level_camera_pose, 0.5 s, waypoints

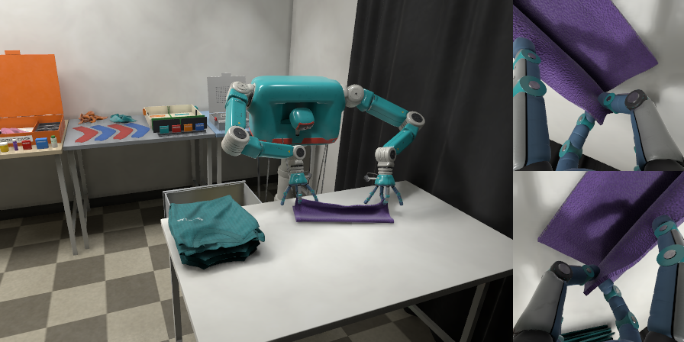R 211 758 1474, 11 92 -38, 1 -39 -92, 0, tips 0 -7 120, 75 0 122, 0 5 119, -75 0 122. L 587 758 1482, 0 92 -38, -1 38 92, 0, tips 0 8 120, 83 0 119, 0 -2 118, -75 0 122. Base. Camera 1615, 1 39 92, 100 -3 0
R553690619511592462501461408000t500500500i500500500m500500500r500500500 L647689621500592462499538592000t500500500i500500500m500500500r500500500 B500500500

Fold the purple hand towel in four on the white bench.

R552693623510591461501460408000t500515489m500478482 L647692624500592462499538592000t500484487i502500498m500521482r499500499 B499500500
